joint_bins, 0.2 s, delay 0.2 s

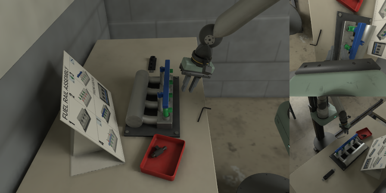R joints 13 10 5 123 7 30 65, 497 -50 145, 31 3 -95, 93 20 31, 20. Torso joints 516. Camera 542 707 729, 12 -77 -63, -99 -10 -8

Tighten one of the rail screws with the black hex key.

146 133 149 131 115 130 60 46 128
